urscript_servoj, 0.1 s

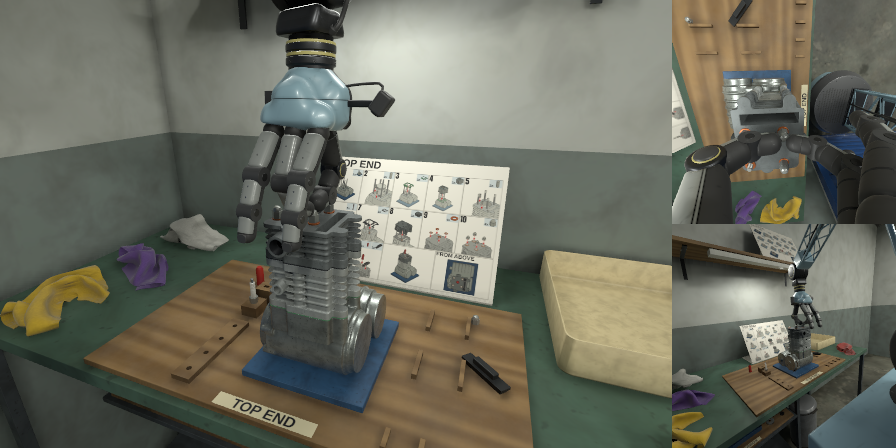R joints 27 15 14 107 -6 62 168, 604 -150 283, -7 -1 -100, -100 -4 7, 5, tips 0 -15 157, 30 94 176, 0 13 160, -30 94 176. Torso joints 456. Base. Camera 204 -407 442, 82 45 -35, 48 -88 -1
servoj([0.4672, 0.2661, 0.2484, 1.8706, -0.1010, 1.0840, 2.9306])
rq_move(247)
set_thumb([0.000, -0.015, 0.157])
set_index([0.030, 0.094, 0.176])
set_middle([0.000, 0.013, 0.160])
set_ring([-0.030, 0.094, 0.176])
set_torso([0.456])
set_base([0.000, 0.000, 0.0000])

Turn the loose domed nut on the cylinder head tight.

servoj([0.4679, 0.2715, 0.2465, 1.8682, -0.0986, 1.0885, 2.9266])
rq_move(243)
set_thumb([0.000, -0.017, 0.158])
set_middle([0.000, 0.014, 0.160])
set_base([0.000, 0.000, -0.0005])
